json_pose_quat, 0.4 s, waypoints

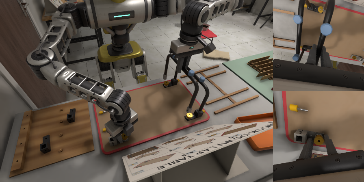R 525 -104 41, 0 0 -100, -45 89 0, 33. L 396 175 217, 0 0 -100, 6 -100 0, 13. Base. Camera 813 -124 591, -67 17 -72, 27 96 -2
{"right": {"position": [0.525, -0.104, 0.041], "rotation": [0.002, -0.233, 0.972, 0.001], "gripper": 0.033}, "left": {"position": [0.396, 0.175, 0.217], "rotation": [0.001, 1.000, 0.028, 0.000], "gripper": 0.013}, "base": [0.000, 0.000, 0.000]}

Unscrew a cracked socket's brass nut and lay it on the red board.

{"right": {"rotation": [0.002, -0.034, 0.999, 0.000]}, "left": {"gripper": 0.000}}
